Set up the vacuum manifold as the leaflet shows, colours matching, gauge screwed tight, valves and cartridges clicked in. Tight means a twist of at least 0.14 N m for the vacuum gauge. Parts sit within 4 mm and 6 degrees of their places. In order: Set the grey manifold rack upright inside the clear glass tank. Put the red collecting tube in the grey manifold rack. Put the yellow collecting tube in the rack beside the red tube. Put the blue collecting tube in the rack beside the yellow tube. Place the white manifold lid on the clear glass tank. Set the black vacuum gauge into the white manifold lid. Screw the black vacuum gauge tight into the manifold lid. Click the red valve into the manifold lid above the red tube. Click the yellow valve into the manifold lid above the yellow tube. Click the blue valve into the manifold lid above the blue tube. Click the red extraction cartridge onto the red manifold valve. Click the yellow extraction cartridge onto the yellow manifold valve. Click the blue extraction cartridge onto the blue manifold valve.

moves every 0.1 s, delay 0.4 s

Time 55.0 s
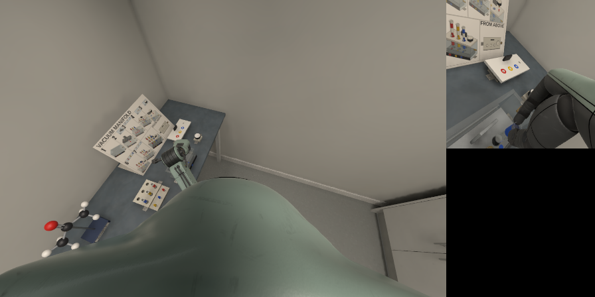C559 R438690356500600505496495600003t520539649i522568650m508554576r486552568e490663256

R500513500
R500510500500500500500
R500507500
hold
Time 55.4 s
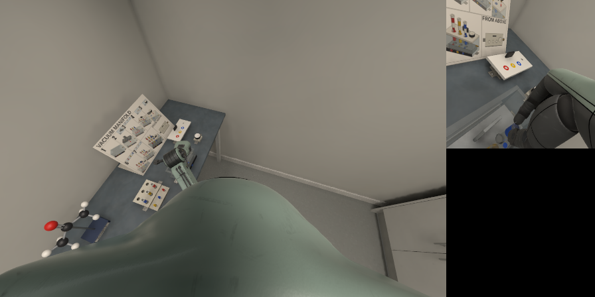C559 R438695356499600504496496600003t520539649i522568650m508554576r486552568e490663255

hold
Rt501509497i501492497
R500500500t500503499i500497499
Rt500499500i500500499
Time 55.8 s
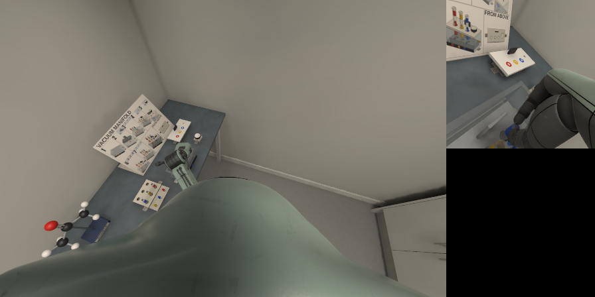C559 R438699356499600504496496600003t520539649i522568650m508554576r486552568e491663254

Ri500501500
Rt500499500
R500498500i500501500
R500488500t501497500i500502500
R500479501t501493500i499509500m500499503r500498503
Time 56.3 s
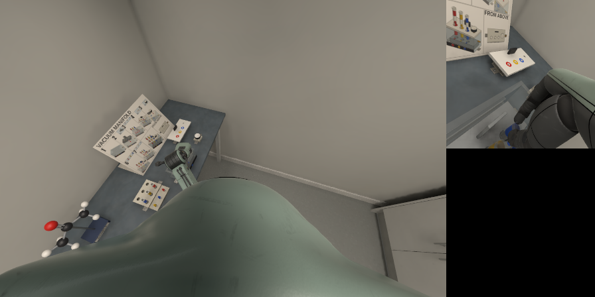C559 R438699356499600504496496600006t520537649i522570650m509554576r486552568e491663254

R499479504t500491500i498512500m500499504r500497507
R496483510499501502500t499490500i498513500m500499509r500497508
R492488522499504504500t499490500i499512500m500499505r500499507
R488492534499506507500t500490500i500511500r500499505
R483495544499508509500t500489500i500511500m499500505r500500503
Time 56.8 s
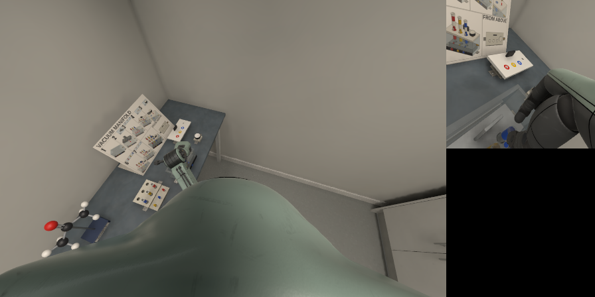C559 R438693356499600504496496600014t520532649i521575650m509553578r486551570e490663256

R481497551500509510500t500490500i500509500m499500506
R480499554500510511500t500495500r500500501
R480502554501510512500t500499500i500503500
R480504554502510512500
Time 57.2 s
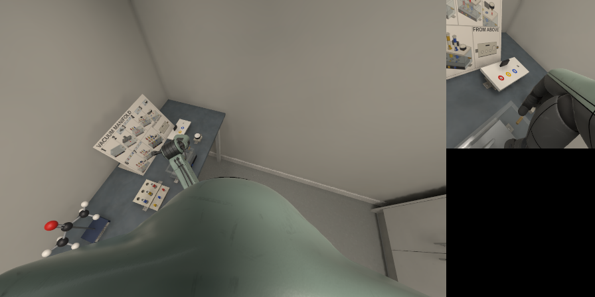C559 R433688368491600503503497600034t519519649i520591650m508552584r486548578e483660268

R480505553502510511500
R481507550503509511500
R482509546503509510500
R485512539503508509500
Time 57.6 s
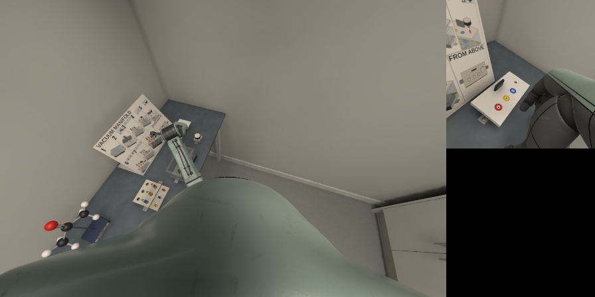C559 R424688391475597505518499598044t519513649i520599650m508552589r486548580e476653286

R487514533503507508500
R491517522503505506500
R495518512502503503500
R499513504
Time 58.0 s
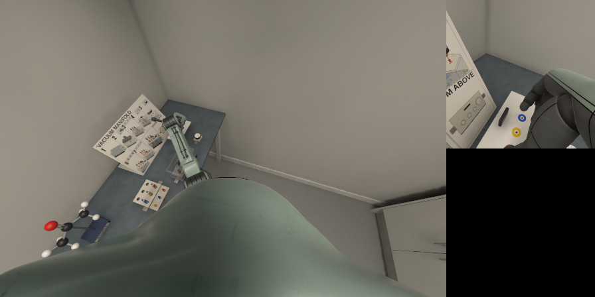C559 R415691413462592511531501595044t519513649i520599650m508552590r486548580e469643301

R500504501501501501500
hold
R500501499
R500501500t500502500i500498500
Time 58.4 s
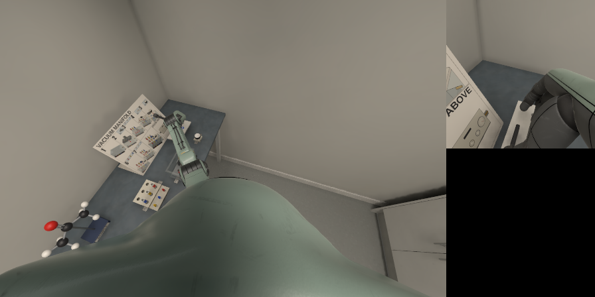C559 R411698422456589516536501593044t519513649i520599650m508552590r486548580e467638306

R500505500t500506500i500495500
R501510500i500495500
R501512500t500505500i500495500
R501512499t500504500i500495500
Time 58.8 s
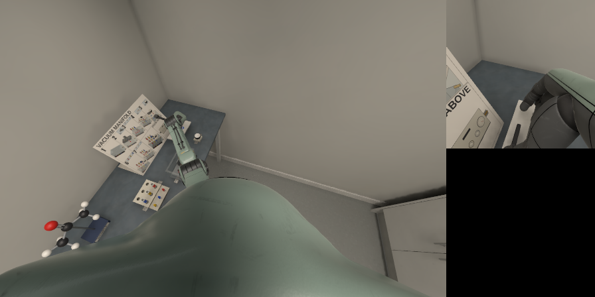C559 R411699422456588517537501593044t519513649i520599650m508552590r486548580e467638306

R500511500t500504500i500495500
R500510500500500499500t500503500i500495500
R500506500t500503500i499495500
Rt500504500i500495500
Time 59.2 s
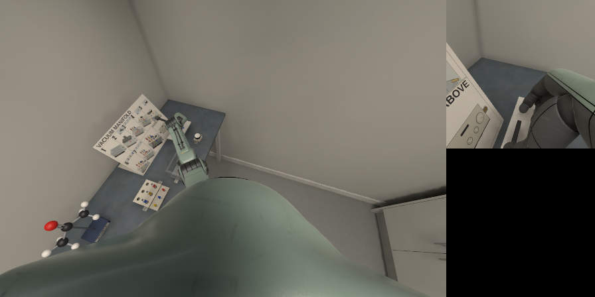C559 R412703422456588517537501593034t519519649i520593650m508552590r486548580e467638307

Rt500504500i500495500
Rt500499500i500495500
Ri500495500
Ri500495500
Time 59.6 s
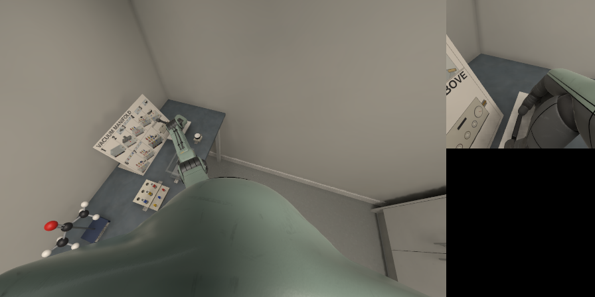C559 R412707422457589516537501593027t519523649i519587650m508552589r486548580e466637308

Rt500501500i500499500
Rt501511498i501491497m500500499r500500499
Rt503528494i504476492m500500496r500500497
Rt504541486i507462484r500500496
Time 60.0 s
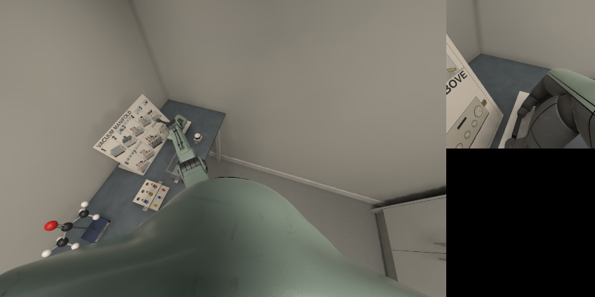C559 R412706422457589517537501593025t519523649i520582650m508552589r486548580e466637308

Rt505544484i508460482m500500496r500500496
Rt505544484i508459482m500500496r500500497
Ri508459481m500500496r500500497
Rm500500496r500501497
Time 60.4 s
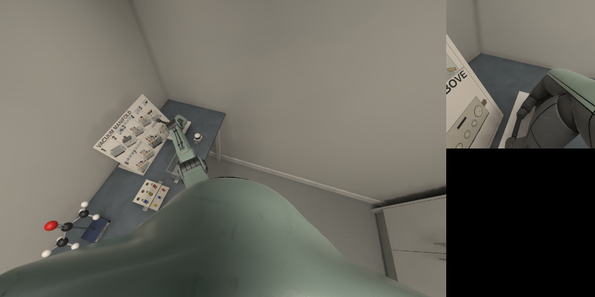C559 R412707422457589517537501593020t519527648i521579649m508552586r486548577e466637308

R500498500m500500496r500501497
R500491500m500500496r500501497
R500483500
R501474497m500501498r500501497
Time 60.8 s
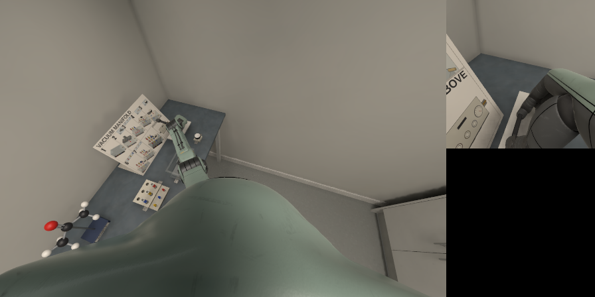C559 R412707422457589517537501593019t519527648i520579649m508553581r486549573e466637308

R502467493500500499500
R503465484
R505468476499500498500m500501499r500501499
R507474467499500498500
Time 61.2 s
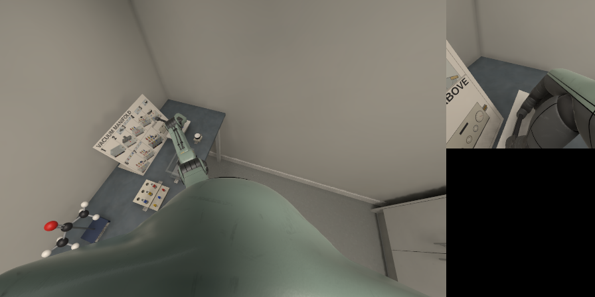C559 R412700421457589517537500593020t519527648i520579649m508553577r486550569e467639305

R508478462499500498500
R510483456499500498500
R510486453499499498500
R510490451499499497500
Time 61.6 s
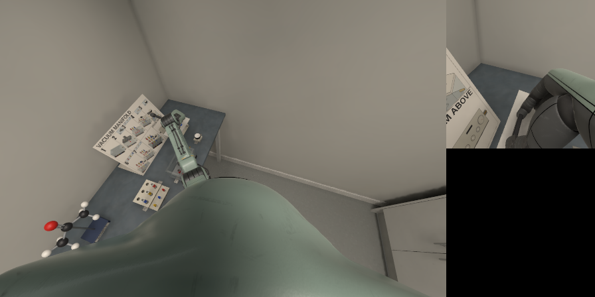C559 R414686412459589517537500593020t519527648i520579649m508554576r486551567e470646297

R511493450498500497500
R511496449498500497500
R511498450
R510500452498499498500
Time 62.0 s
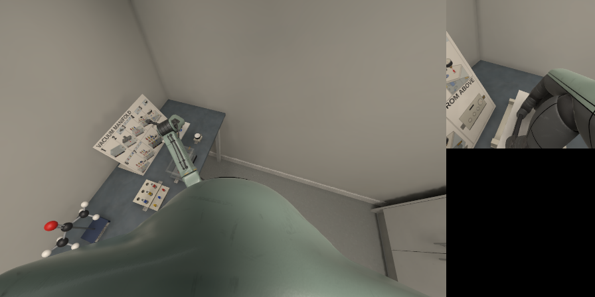C559 R418680392461591516537499593020t519527648i520579649m508554576r486551567e475655282

R510502454498499497500
R509504460
R507506467499500498500
R505510476
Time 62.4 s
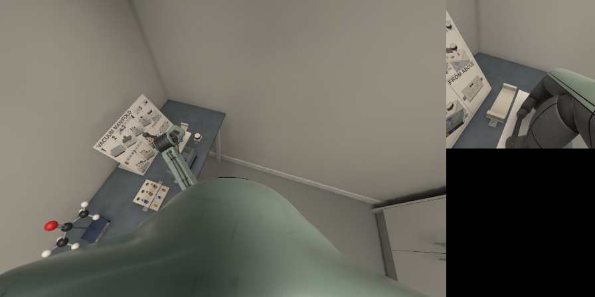C559 R423679370464592515537500593020t519527648i520579649m508554576r486551567e482660267

R504513485
R502510493
R500504498
hold
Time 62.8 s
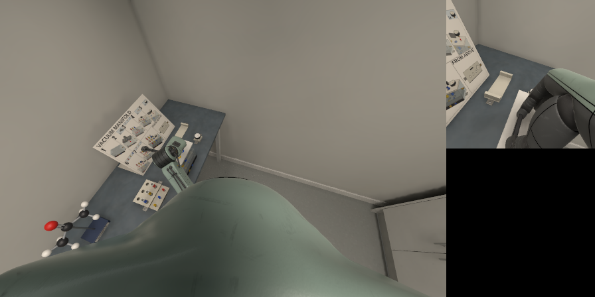C559 R426682355467593514537499593020t519527648i520579649m508554576r486551567e488663256

hold
R500500499499500499500
R500501499498499499500
R500502499
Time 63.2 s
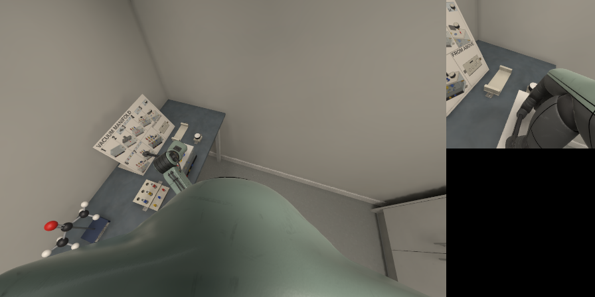C559 R426684353466593514537500593020t519527648i520579649m508554576r486551567e490663254

R500502499
R500504499
R500506500
R501506500
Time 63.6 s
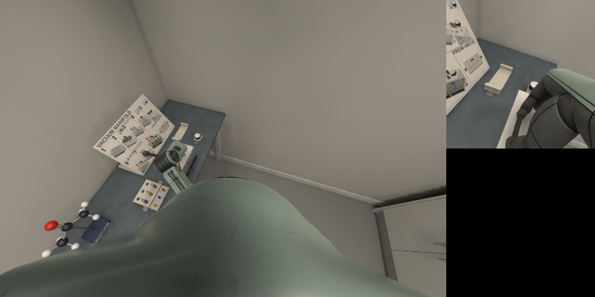C559 R426685353467594512536501593020t519527648i520579649m508554576r486551567e490663254

R501504500
R500502499
R500501499
hold
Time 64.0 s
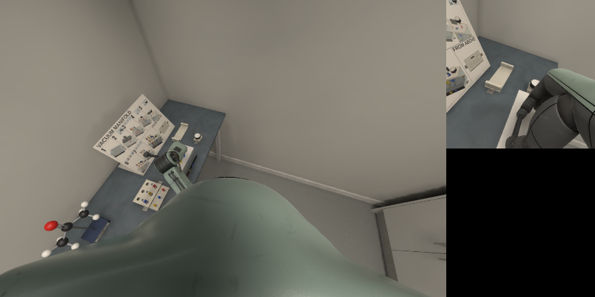C559 R426688353467594512536501593020t519527648i520579649m508554576r486551567e490663254

hold
Rt502523494i503478493
R500499500t499500500i500499500
Rt500499500i500501500
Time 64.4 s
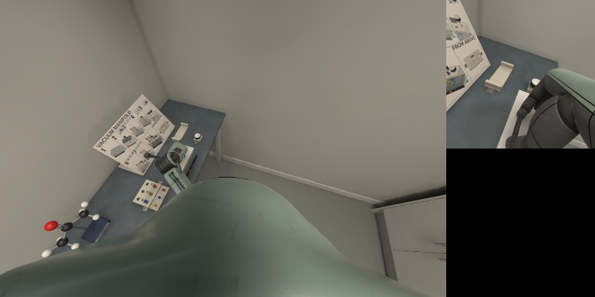C559 R426688353467594512536501593020t519527648i520579649m508554576r486551567e490663253

hold
Rt501500500
R500498500i500500499
R500489500t500496500i499504500m500500501r500500501
R501480501500499500500t500493499i499510500m500499506r500498506
R503479507500494498500t500492500i499513501m500500507r500499506
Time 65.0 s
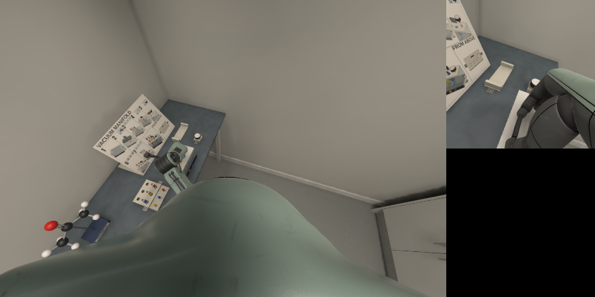C559 R426688353467594512536501593024t519525649i520582650m508554576r486551567e490663254

R506485514500488497500t500492500i500512500m500500507r500499507
R510492524499481496500t500493500i500508500m500500506r500499506
R513499531499476495500m500499506r500499505
R514503534500473495500r500499503
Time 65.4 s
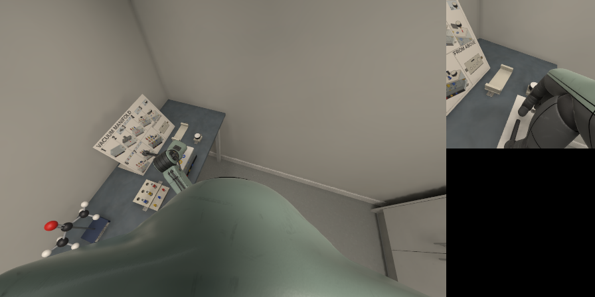C559 R427682354468594511532500595035t519518648i519592650m508554581r486550572e489663256

R514506534501473495500
R513507533502473495500m500500501r500500501
R513509532502473495500
R514511532503472495500
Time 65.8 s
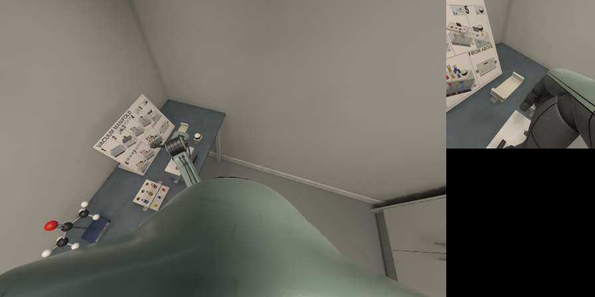C559 R432681366473596499499501600045t519512648i519599650m508553588r486549579e487661265

R514512533504472495500t500501500
R514514532504472495500
R513515531505472496500
R512515529505473497500
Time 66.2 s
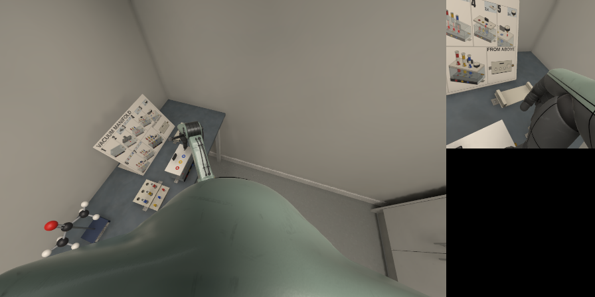C559 R439685380483598492458500591046t519511648i519599650m508553589r486549580e487657281

R512515527505474497500
R511515524505476497500
R509515520505480498500
R508515517505482499500
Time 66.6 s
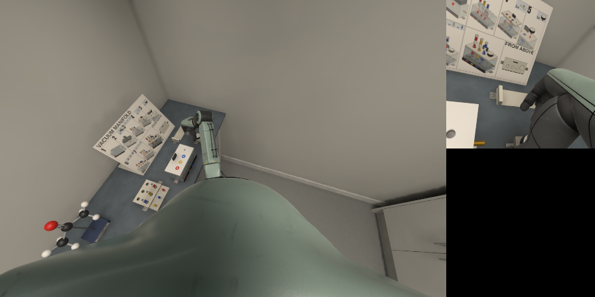C559 R445691394492599493424499565045t519512648i519599650m508553589r486549580e489649298

R507516513504484499500
R505518509503488499500
R503516506502492499500
R501509502
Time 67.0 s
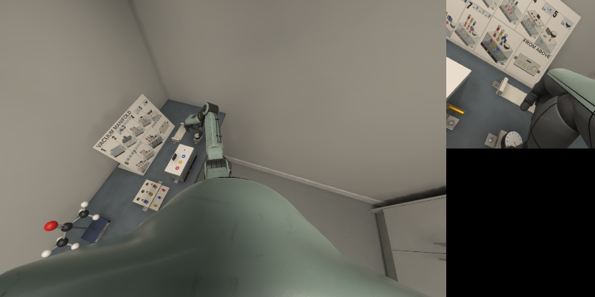C559 R449698403497600498407498537045t519512648i519599650m508553589r486549580e490639312

hold
hold
R500499500
R500502500t500504500i500497500
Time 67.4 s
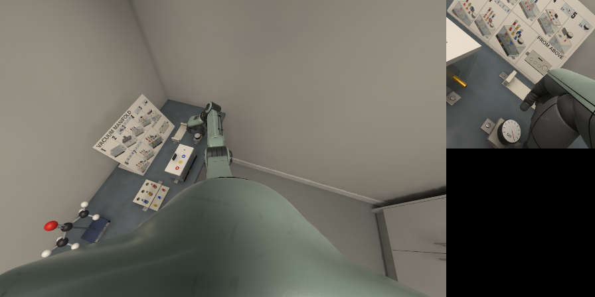C559 R451704406498600500403498524045t519512648i519599650m508553589r486549580e490632319

R500509500500500501500t500506500i500495500
R500513500i500495500
R500513500t500505500i500495500
R500510500501499500500t500504500i500495500
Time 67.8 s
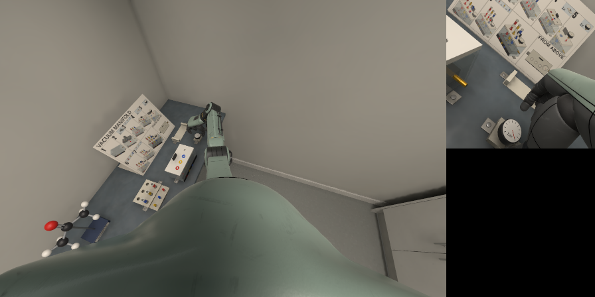C559 R451705406498600500403498524044t519513648i519599650m508553589r486549580e490632319

Ri500495500
Rt500503500i500495500
Rt500503500i500495500
Rt500503500i500495500
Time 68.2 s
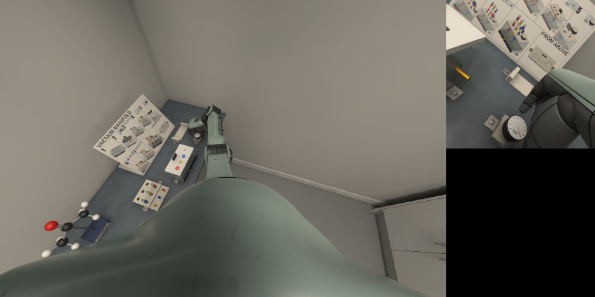C559 R450710406497600501403497524034t519520648i519592650m508553589r486549580e490630321

Rt500503500i500495500
Rt501504500i501495500
Ri501495500
Rt500499500i500498500
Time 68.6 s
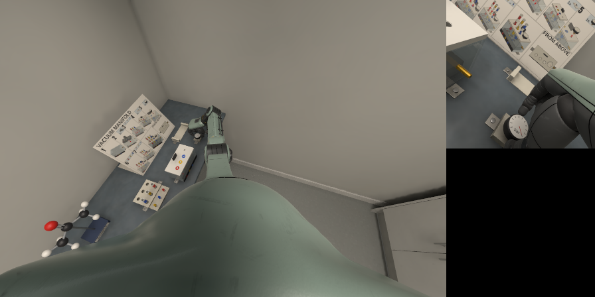C559 R450710406497600501403497523028t519523648i519587650m508553589r486549580e490630321

Rt500504500i500495499r500500499
Rt501511498i501490497m500500496r500500496
Rt501516497i502486496
Rm500500496r500500496
Rt501515497i502486497m500500496r500500497
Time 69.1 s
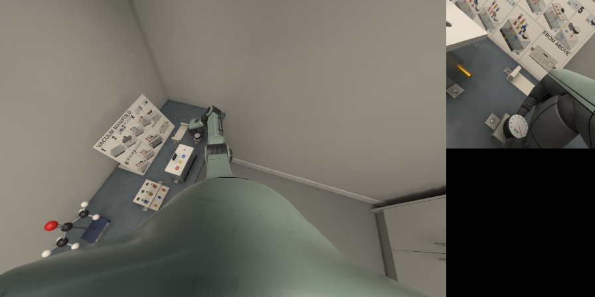C559 R450710406497600501403497523025t519524648i520583650m508553589r486549580e490630321

Rm500500496r500500497
R500500500m500500496r500501497
hold
R500495500m500500497r500501497
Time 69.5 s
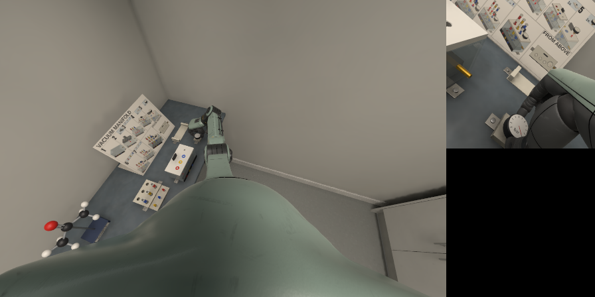C559 R450710406497600501403497523022t520526648i520581649m508553585r486549575e490630321

R500484499m500500497r500501497
R498475495
R496472487m500501497r500501498
R494471481
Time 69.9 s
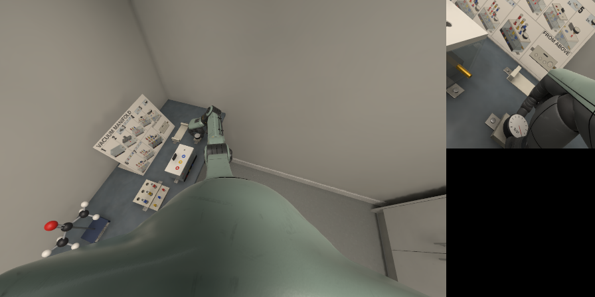C559 R450710406497600501403497523022t520526648i520581650m508553580r486550571e490631321

R492473476499499500500
R490474473499498500500
R489475470
R488474465
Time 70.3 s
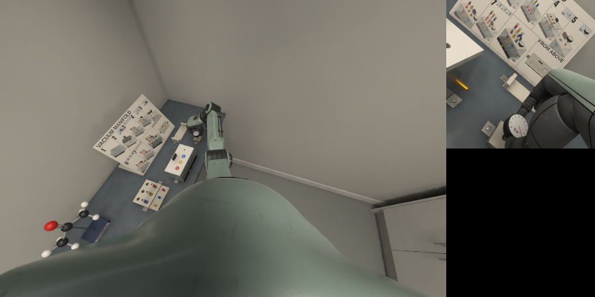C559 R449699402497600501403497523022t520526648i520581650m508554576r486551568e490638313

R486474460499498500500
R486478459
R487483462
R489491467499499501500
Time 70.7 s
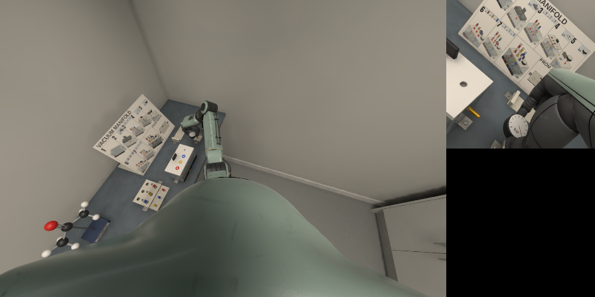C559 R445688390497600502403497522022t520526648i520581650m508554575r486551568e489646302

R491499474
R494508483499499500500
R497514492
R499511497499499500500
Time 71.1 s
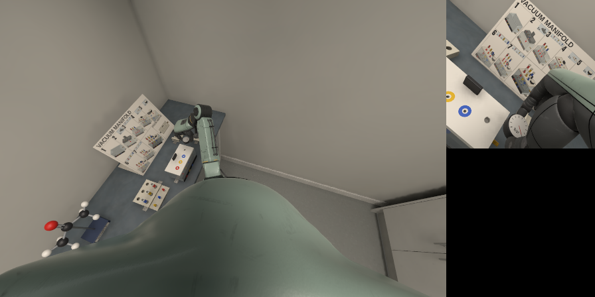C559 R439679374497600502402497520022t520526648i520581650m508554575r486551568e487653291

hold
hold
hold
R500501499
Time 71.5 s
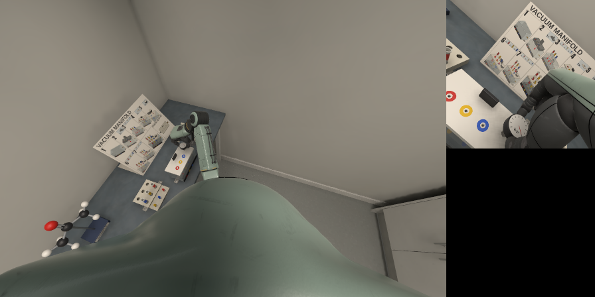C559 R437683367497600501402497519022t520526648i520581650m508554575r486551568e487655287

R499503499
R499504500
R500505500
R500505500
